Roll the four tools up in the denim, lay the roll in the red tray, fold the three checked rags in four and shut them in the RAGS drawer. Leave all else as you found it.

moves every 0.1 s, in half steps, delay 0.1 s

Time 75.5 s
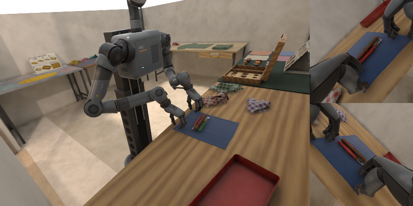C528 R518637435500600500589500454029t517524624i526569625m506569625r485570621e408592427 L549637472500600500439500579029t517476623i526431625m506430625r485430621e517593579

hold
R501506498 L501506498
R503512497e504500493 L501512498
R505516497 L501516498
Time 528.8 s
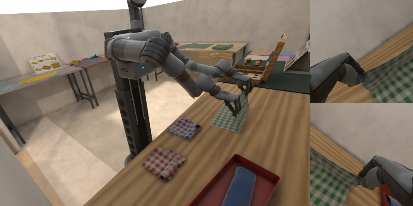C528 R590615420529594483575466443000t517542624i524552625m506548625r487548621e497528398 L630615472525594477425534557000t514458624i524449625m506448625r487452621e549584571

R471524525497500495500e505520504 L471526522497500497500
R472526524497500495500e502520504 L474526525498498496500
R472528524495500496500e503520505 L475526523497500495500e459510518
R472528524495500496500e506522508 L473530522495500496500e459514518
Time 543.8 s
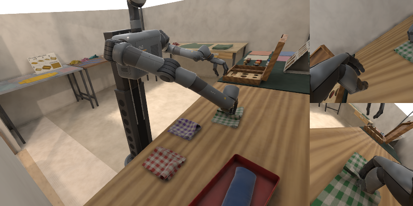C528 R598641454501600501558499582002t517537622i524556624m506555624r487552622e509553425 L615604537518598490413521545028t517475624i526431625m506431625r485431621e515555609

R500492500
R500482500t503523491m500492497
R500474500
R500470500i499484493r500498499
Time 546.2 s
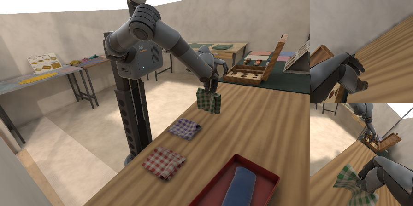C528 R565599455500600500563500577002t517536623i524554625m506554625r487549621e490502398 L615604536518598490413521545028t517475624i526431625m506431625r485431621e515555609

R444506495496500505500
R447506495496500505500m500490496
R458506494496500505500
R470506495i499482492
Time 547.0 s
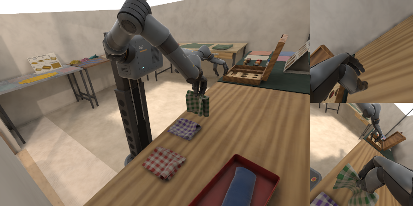C528 R550600453497600497563505577002t517535624i524554625m506553626r487549621e483496395 L615604536518598490413521545028t517475624i526431625m506431625r485431621e515555609

hold
hold
hold
hold
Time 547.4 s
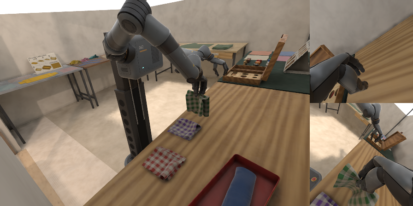C528 R550600453497600497563505577002t517535624i524554625m506553626r487549621e483496395 L615604536518598490413521545028t517475624i526431625m506431625r485431621e515555609

hold
hold
hold
hold
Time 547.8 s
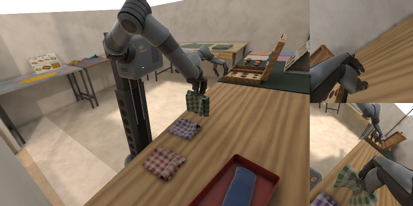C528 R550600453497600497563505577002t517535624i524554625m506553626r487549621e483496395 L615604536518598490413521545028t517475624i526431625m506431625r485431621e515555609

hold
hold
hold
hold
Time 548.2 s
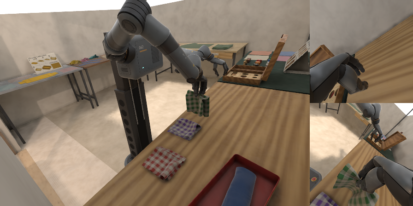C528 R550600453497600497563505577002t517535624i524554625m506553626r487549621e483496395 L615604536518598490413521545028t517475624i526431625m506431625r485431621e515555609

hold
hold
hold
hold
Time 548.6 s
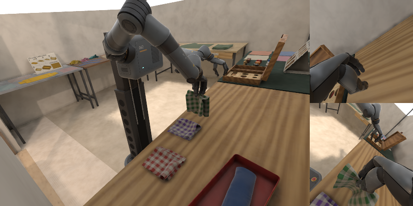C528 R550600453497600497563505577002t517535624i524554625m506553626r487549621e483496395 L615604536518598490413521545028t517475624i526431625m506431625r485431621e515555609

hold
hold
hold
hold
hold
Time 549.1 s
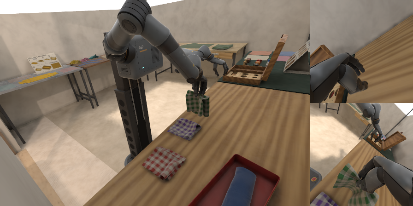C528 R550600453497600497563505577002t517535624i524554625m506553626r487549621e483496395 L615604536518598490413521545028t517475624i526431625m506431625r485431621e515555609

Re504486511
hold
Re506480518
hold
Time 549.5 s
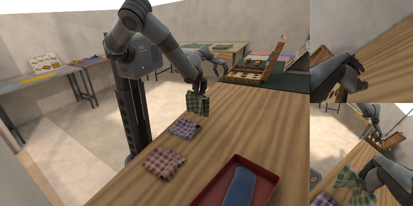C528 R550600453496600497563505577002t517535624i524554625m506553626r487549621e483494397 L615604536518598490413521545028t517475624i526431625m506431625r485431621e515555609

Re507478519
R500502500498500499500
Re506482518
hold
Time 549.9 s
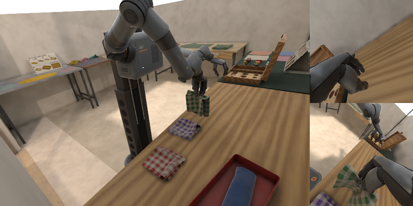C528 R550600453497600496563505577002t517535624i524554625m506553625r487549621e485490400 L615604536518598490413521545028t517475624i526431625m506431625r485431621e515555609

Re504484517
hold
Re506482518
hold
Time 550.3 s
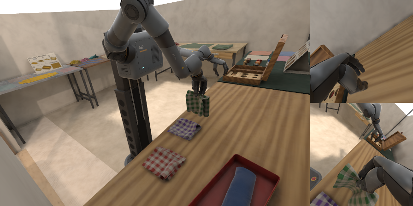C528 R550600453497600496563505577002t517535624i524554625m506553625r487549621e485487403 L615604536518598490413521545028t517475624i526431625m506431625r485431621e515555609

Re508482522
hold
Re511478533
Re516470550
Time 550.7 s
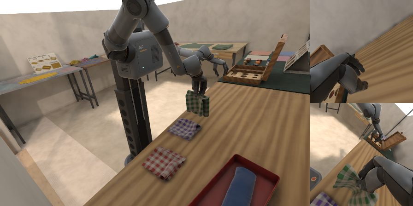C528 R550600453497600496563505577002t517535624i524554625m506553625r487549621e487484407 L615604536518598490413521545028t517475624i526431625m506431625r485431621e515555609

R498506499e517476545
R497516497499500502500e509504505
R495528493497500503500e500534463
R495540490e489568426
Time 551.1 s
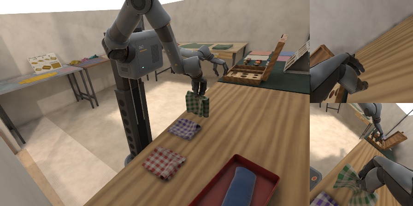C528 R550602453496600495563506577002t517535624i524554625m506553625r487549621e490481413 L615604537518598490413521545028t517475624i526431625m506431625r485431621e515555609

R496546492496500502500e485582419
R500540494495500503500e494566448
R505530507495500503500e508542481
R516524524493500505500e523532501
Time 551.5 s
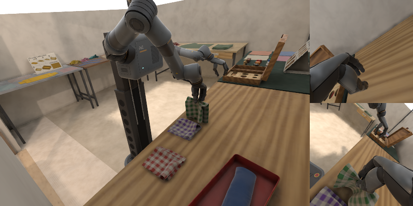C528 R549611451494600493563510577002t517535624i524554625m506553625r487549621e488495400 L615604536518598490413521545028t517475624i526431625m506431625r485431621e515555609

R526520535493500505500e534526516
R530518539492500506500e542518530
R530518539492500506500
R529520537492500506500
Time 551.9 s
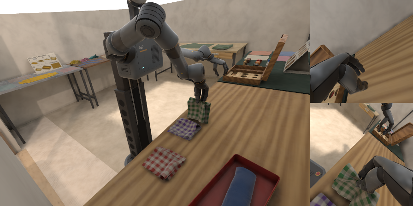C528 R554615458489599487562517576002t517535624i524554625m506553625r487549621e495501403 L615604536518598490413521545028t517475624i526431625m506431625r485431621e515555609

R526522535492500506500
R524524533490500505500
R527524533490500505500
R525526532491500508500
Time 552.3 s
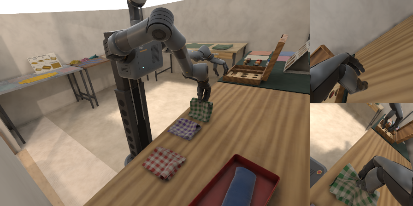C528 R560619466484597481561525575002t517535624i524554625m506553625r487549621e504505412 L615604536518598490413521545028t517475624i526431625m506431625r485431621e515555609

R525526532491500508500
R524526531489500507500
R524528531489500507500
R523530532491500508500m500491495e527536549
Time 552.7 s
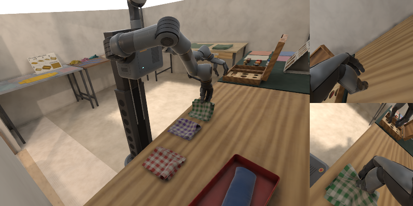C528 R565625472478594473559534573002t517535624i524553625m506553625r487549621e511512420 L615604536518598490413521545028t517475624i526431625m506431625r485431621e515555609

R521532531491500508500
R524532531489500507500
R524530531490500505500
R524528531493500505500e510554537 Le499500502
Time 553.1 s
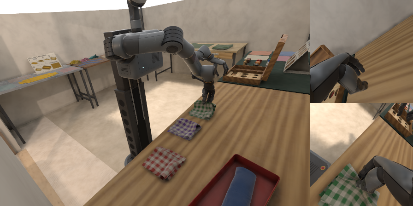C528 R570631479473590467557543570002t517535624i524553625m506553625r487549621e516522430 L615604536518598490413521545028t517475624i526431625m506431625r485431621e515555609

R524526531493500505500e504562529
R524526531e503562531
R521526528e501556530
R516524521501500498500e496544517
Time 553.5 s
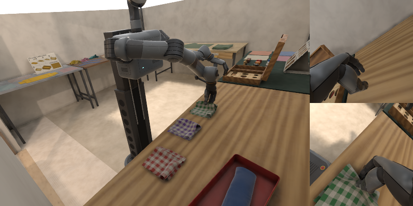C528 R575637486470588463556548568002t517535624i524553625m506552625r487549621e517534438 L615604536518598490413521545028t517475624i526431625m506431625r485431621e515555609

R510518513503500497500e496528507
hold
hold
R500502500501500498500
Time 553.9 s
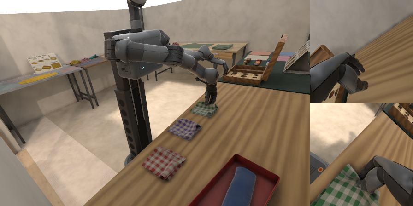C528 R577639488471589464556546569002t517535624i524553625m506552625r487549621e517541441 L615604536518598490413521545028t517475624i526431625m506431625r485431621e515555609

hold
hold
Rt503527489i499484493m500492496r500499500
R502500501501500498500t501515494i500495497m500501498r499508501e498508493
R503498503t500495499i501512500m500514500r498517501e496514492
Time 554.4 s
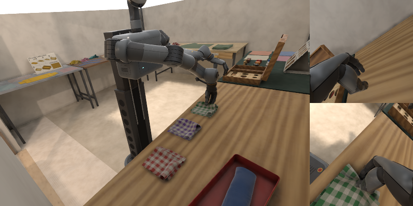C528 R577639488471589465556546569002t517535624i524553625m506553625r487549621e517541440 L615604536518598490413521545028t517475624i526431625m506431625r485431621e515555609

R502500504504500498500t500484500i501515499m500518500r498520500e496512489
R502500504504500498500t500480501i502521500m500517500r498519499e496510489
R503498503503500497500t500486501i501514500m500511500r499511499e496510489
R503498503503500497500t500495500i501507500e495510488
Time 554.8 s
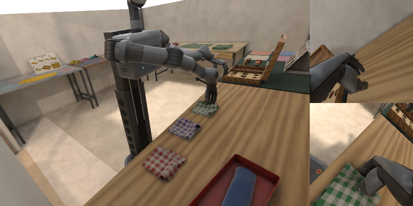C528 R577639489472590467557543570030t517523624i525568625m506570625r485570622e516544438 L615604536518598490413521545028t517475624i526431625m506431625r485431621e515555609

R502500504503500497500i500503500e495512490
R502500504503500497500i500501500e496512492
R503500505504500498500e495512493
R503500505504500498500e495512493
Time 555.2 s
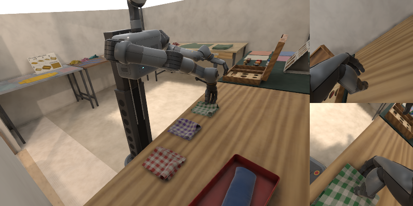C528 R578638490474591468558541571041t517518624i526575625m506575625r485575621e515546436 L615604536518598490413521545028t517475624i526431625m506431625r485431621e515555609

R503498503503500497500e495512490
R502500501503500497500e493512489
R502500501e494512495
hold
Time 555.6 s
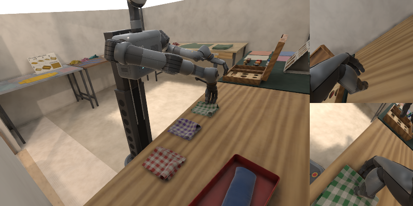C528 R579638491476593471559538572041t517518624i526575625m506575625r485575621e514549434 L615604536518598490413521545028t517475624i526431625m506431625r485431621e515555609

hold
hold
R500494500501500498500t500505500i500495500m500495500r500495500
R500486500503500497500
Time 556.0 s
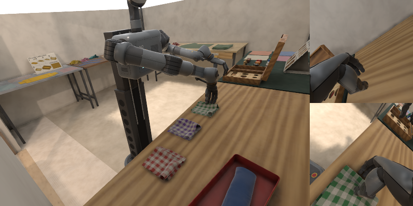C528 R579638491476593471559538572041t517518624i526575625m506575625r485575621e513550434 L615604536518598490413521545028t517475624i526431625m506431625r485431621e515555609

R503476500505500497500
R503468500507500495500t500506499i500497499m500498499
R500466500508500494500t500501500i500499500m500499500
R498468496509500492500t500505499i500497500m500498500
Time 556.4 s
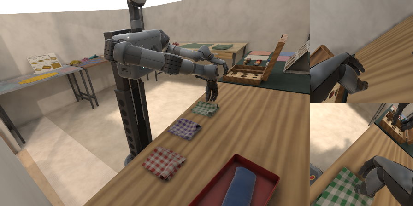C528 R579631491480595475560532573029t517525623i526570624m506570624r485570621e513548430 L615604536518598490413521545028t517475624i526431625m506431625r485431621e515555609

R492470491512500492500t500499500i500500501m500500501
R486470483513500490500m500501500
R473470464515500489500m500501500e468482423
R461468447516500487500e451482406
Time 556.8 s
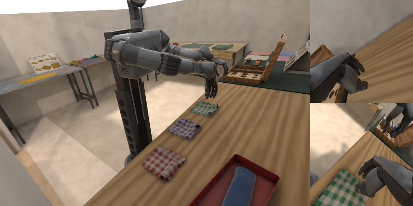C528 R577625489487598483562521576029t517525623i526569625m506570625r485570621e510545420 L615604537518598490413521545028t517475624i526431625m506431625r485431621e515555609

R449468431517500486500e431486395
R440472423520500486500e412492394
R433476415520500486500e396492400
R433478412520500486500
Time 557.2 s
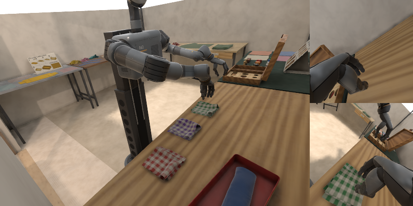C528 R566618474498600497563504577029t517524623i526570625m506570625r485570621e496542398 L615604536518598490413521545028t517475624i526431625m506431625r485431621e515555609

R434486413519500487500
R437492416516500487500
R441498421513502490500
R443504425512504492500
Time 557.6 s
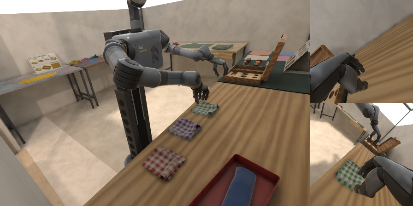C528 R554614459508599509563488577029t517524623i526570625m506570625r485570621e471540382 L615604536518598490413521545028t517475624i526431625m506431625r485431621e516555609

R443506428512506492500
R440506431511512491500e412468486
R437506432509516492500e410466492
R436506433509520492500e406468499
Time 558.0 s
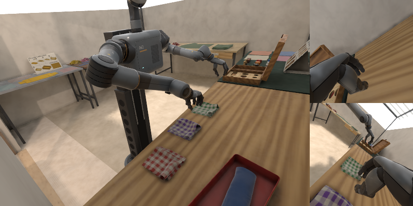C528 R542614443516597517566477572029t517524623i526570625m506570625r485570621e451533377 L615604536518598490413521545028t517475624i526431625m506431625r485431621e515555609

R435508435509524492500
R435508437508524491500
R441508445506524492500e409494518
R449508452506522492500e408514525
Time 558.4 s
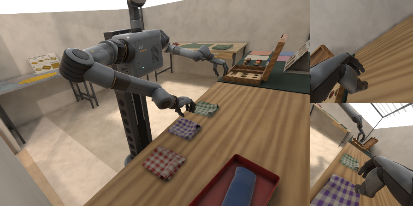C528 R526615428527594519576466556029t517524623i526570625m506570625r485570621e431527378 L615604536518598490413521545028t517475624i526431625m506431625r485431621e516555609

R451508456505518494500e415518530
R455506460505516494500e417528537
R456510463505516494500e436514530
R457508464505518494500e446500530
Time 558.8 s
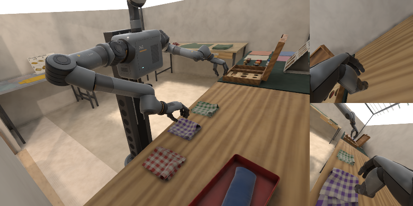C528 R517616419534592518581461543029t517524623i526570625m506570625r485570621e412530384 L615604536518598490413521545028t517475624i526431625m506431625r485431621e516555609

R460506466504516493500e449500530 Le500504500
R459506471504516493500e449508533
R458506470502518494500e447508539
R455510470502520494500e444512542
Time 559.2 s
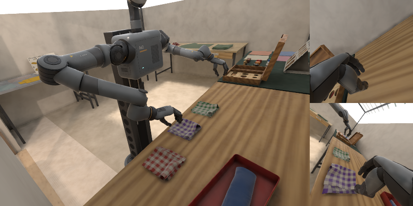C528 R508617412541590515584456531029t517524623i526570625m506570625r485570621e400531391 L615604536518598490413521545028t517475624i526431625m506431625r485431621e515555609

R452512470502522491500
R446514468502526491500
R439516467502528491500e420540589
R436520470502530491500e421550606
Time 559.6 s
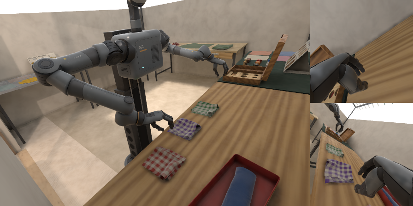C528 R497619405549587509586451515029t517524623i526570625m506570625r485570621e387535402 L615604536518598490413521545028t517475624i526431625m506431625r485431621e515555609

R435520471501530490500e432550615
R435522474499530492500e446548620
R438524477498530493500e462550622
R441524479498530493500e478550623
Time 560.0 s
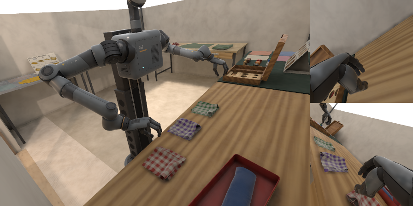C528 R483623399555583498583445496029t517524623i526570625m506570625r485570621e372546427 L615604536518598490413521545028t517475624i526431625m506431625r485431621e516555609

R443524484500530494500e491548623
R445524488500528494500e504546619
R448526490500524494500
R452528491498522496500
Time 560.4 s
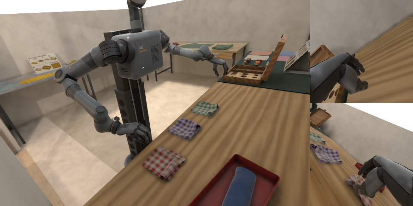C528 R471627395557580485578441479029t517524623i526570625m506570625r485570621e370556453 L615604536518598490413521545028t517475624i526431625m506431625r485431621e516555609

R457528492498522496500e522528576
R461528496498520496500e527530573
R462530499500518497500e526524559
R464532499498516499500e525520548
